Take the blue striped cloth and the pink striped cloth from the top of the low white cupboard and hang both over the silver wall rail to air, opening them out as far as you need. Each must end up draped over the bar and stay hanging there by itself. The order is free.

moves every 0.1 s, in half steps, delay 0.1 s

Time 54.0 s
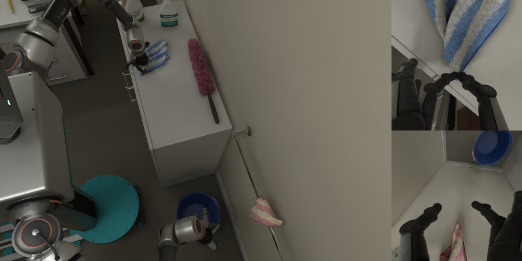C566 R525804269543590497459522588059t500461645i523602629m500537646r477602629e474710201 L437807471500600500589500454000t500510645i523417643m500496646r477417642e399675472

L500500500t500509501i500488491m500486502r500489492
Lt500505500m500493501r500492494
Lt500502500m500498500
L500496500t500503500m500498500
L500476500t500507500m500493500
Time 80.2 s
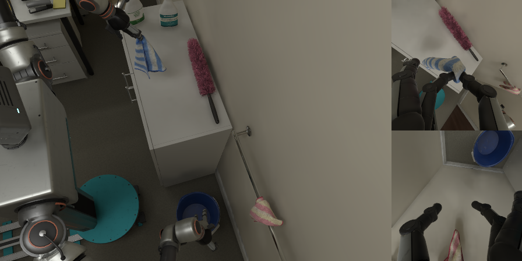C566 R525812270543590497459522588059t500461645i523602629m500537646r477602629e474719201 L446717446554584509573458446000t500511646i523422645m500493647r477411640e336644455

L510516492496500462500
L512516492496500462500
L515516489496500464500
L522516482497500467500
L547512471500502471500
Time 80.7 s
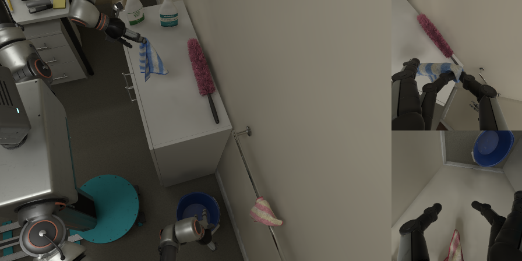C566 R525812270543590497459522588059t500461645i523602629m500537646r477602629e474719201 L450720444580560506554433448000t500511646i523422645m500494647r477411640e330650456

L569506466505504479500
L566502469506502489500
L555500473505500497500
L544498475504500501500
L540498476504502501500
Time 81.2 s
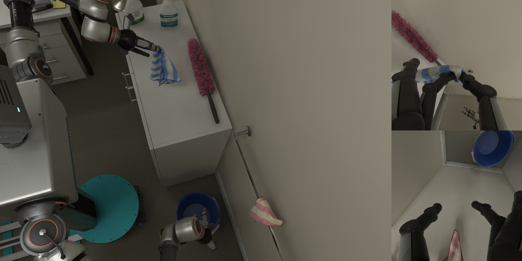C566 R525812270543590497459523588059t500461645i523602629m500537646r477602629e474719201 L464722436589546505541427445000t500511646i523422645m500494647r477411640e342688475

L552500470506502501500e617682497
L575498455508504502500e656642481
L590492436511506505500e674588471
L587484423511506506500e670548462
L574474416511506506500
